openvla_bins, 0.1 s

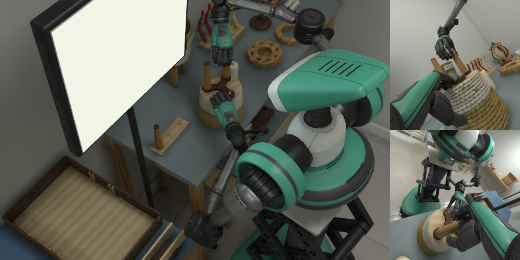R 116 -266 1812, 3 63 78, 7 78 -63, 37, tips 15 21 125, 21 72 125, 4 72 125, -12 73 122, -28 75 110. L 114 -85 1836, -15 -17 97, 27 94 21, 78, tips 15 0 124, 21 -93 125, 4 -93 125, -12 -94 121, -28 -95 107. Base. Camera 1506, -4 -62 -78

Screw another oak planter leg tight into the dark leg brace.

128 128 128 126 114 112 98 128 128 128 128 128 128 128 128 128 128 128 128 128 128 128 128 128 128 128 128 128 167 128 128 128 128 128 128 128 127 128 128 128 128 128 128 128 128 128 128
